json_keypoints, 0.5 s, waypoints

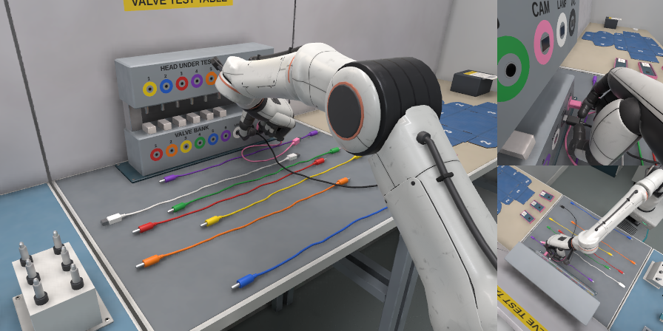R 893 -205 899, 50 -2 -86, 6 -100 6, 4, tips 23 48 154, 26 83 157, 9 64 89, -15 61 80, -31 59 73. Base. Camera 37 313 1312, 77 -45 -45, -49 -87 1
{"arm": {"points": [832.1, -202.7, 1002.2, 891.8, -193.3, 897.8, 893.4, -217.3, 899.4], "thumb": [23.3, 48.0, 154.0], "index": [25.6, 83.1, 157.3], "middle": [9.3, 63.7, 89.0], "ring": [-14.6, 61.1, 79.8], "little": [-31.0, 59.0, 72.6]}, "base": [0.0, 0.0, 0.000]}

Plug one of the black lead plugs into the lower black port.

{"arm": {"points": [814.6, -197.4, 995.3, 879.0, -196.5, 893.6, 881.6, -216.0, 897.0], "thumb": [24.2, 57.1, 154.8], "index": [26.7, 74.1, 157.1], "middle": [8.3, 61.7, 106.0], "ring": [-14.6, 57.1, 93.8], "little": [-30.1, 55.0, 84.6]}, "base": [-0.2, 0.0, 0.000]}
